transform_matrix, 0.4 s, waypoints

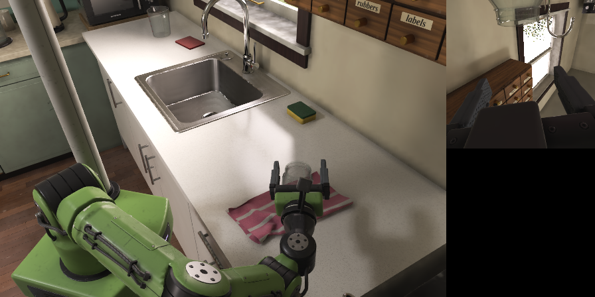R 411 276 192, -12 99 6, -99 -12 -12, 94. Camera 469 -362 755, -28 74 -62, 95 29 -7
matrix: 0.113 -0.986 -0.124 0.411 0.075 -0.116 0.990 0.276 -0.991 -0.121 0.060 0.192; gripper: 0.094

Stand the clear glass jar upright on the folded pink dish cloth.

done
